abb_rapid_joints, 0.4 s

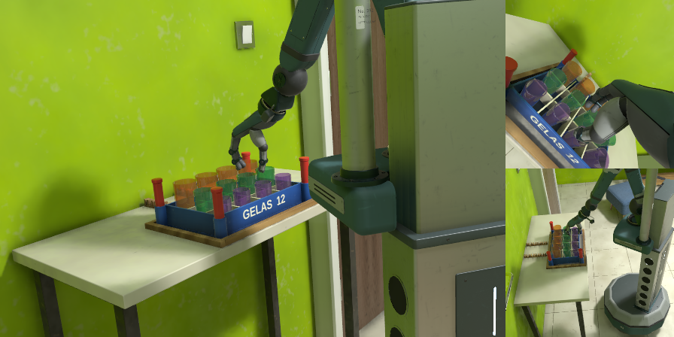R joints -37 8 143 -12 -7, 388 258 134, 10 -2 -99, 74 67 7, 46, tips 15 16 124, 22 77 126, 4 78 125. Torso joints 612. Base. Camera -848 504 411, 96 -19 -22, -22 -97 -8
MoveAbsJ [-36.6,8.2,142.6,-11.8,-7.2], vmax, fine, tool0;
g_MoveTo 46.0;
Set_thumb [15.4,16.3,124.4];
Set_index [21.6,77.0,125.5];
Set_middle [3.7,77.6,125.2];
Set_torso [611.8];
Set_base [0.0,0.0,0.0];

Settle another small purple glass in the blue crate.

MoveAbsJ [-39.5,8.2,142.8,-12.8,-21.5], vmax, fine, tool0;
g_MoveTo 46.4;
Set_thumb [15.4,16.0,124.4];
Set_index [21.6,77.1,125.6];
Set_middle [3.8,77.9,125.8];
